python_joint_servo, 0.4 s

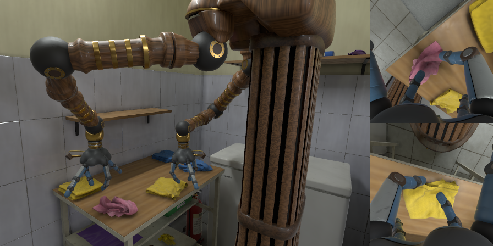R joints 36 55 -123 122 46 -87 38, 348 -15 87, -4 -2 -100, 50 86 -3, 42, tips 0 -31 179, 146 0 158, 0 31 179, -144 0 160. L joints 58 87 -127 106 -105 56 61, 577 355 128, 0 0 -100, 99 12 0, 55, tips 0 37 179, 146 0 157, 0 -37 179, -143 0 161. Torso joints 526. Base. Camera -284 890 592, 57 -81 -17, -82 -58 3
right.servo_j([0.636, 0.957, -2.140, 2.134, 0.802, -1.514, 0.663])
right.gripper.move(0.042)
right.move_thumb(0.000, -0.031, 0.179)
right.move_index(0.146, 0.000, 0.158)
right.move_middle(0.000, 0.031, 0.179)
right.move_ring(-0.144, 0.000, 0.160)
left.servo_j([1.012, 1.520, -2.219, 1.855, -1.839, 0.969, 1.065])
left.gripper.move(0.055)
left.move_thumb(0.000, 0.037, 0.179)
left.move_index(0.146, 0.000, 0.157)
left.move_middle(0.000, -0.037, 0.179)
left.move_ring(-0.143, 0.000, 0.161)
torso.move(0.526)
base.move(0.000, 0.000, 0.000)

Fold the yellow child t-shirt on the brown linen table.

right.servo_j([0.646, 1.050, -2.192, 2.154, 0.817, -1.436, 0.449])
right.move_ring(-0.148, 0.000, 0.157)
left.move_index(0.146, 0.000, 0.158)
left.move_ring(-0.146, 0.000, 0.157)
